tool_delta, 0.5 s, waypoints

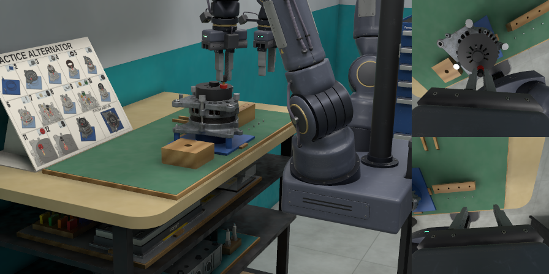R 185 383 2031, -1 100 0, 46 0 89, 60. L 49 349 1761, 0 100 0, 87 1 49, 14. Base. Camera 547, 0 28 96, 100 -1 0

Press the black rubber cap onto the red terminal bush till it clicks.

R500500500 L500498502500500500486 B500500500
